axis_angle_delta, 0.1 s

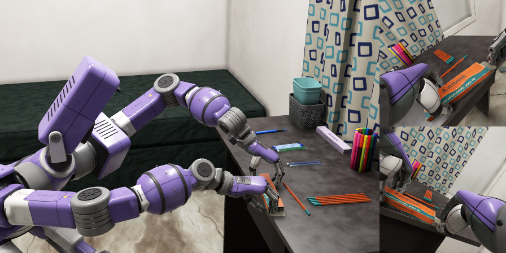R 727 255 32, 38 32 -87, 75 45 49, 11, tips 15 34 124, 21 60 125, 4 60 125, -12 60 122. L 665 392 16, 12 -14 -98, -89 -46 -4, 41, tips 16 -17 124, 21 -74 125, 4 -71 125, -13 -68 122. Camera 1115 -699 729, -51 76 -41, 83 55 -1

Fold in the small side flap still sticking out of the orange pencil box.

right position: 0.1 0.1 -0.2; rotation: 0.31 0.33 -0.89 0.1; gripper: 1.1; thumb: 0.0 0.0 0.0; index: 0.0 0.0 0.0; middle: 0.0 0.0 0.0; ring: 0.0 -0.1 0.0
left position: 0.0 0.0 -0.2; rotation: -0.54 0.82 0.18 0.2; gripper: 2.6; thumb: 0.0 -1.6 -0.3; index: 0.0 0.8 -0.2; middle: 0.0 0.5 -0.1; ring: 0.0 0.2 0.0
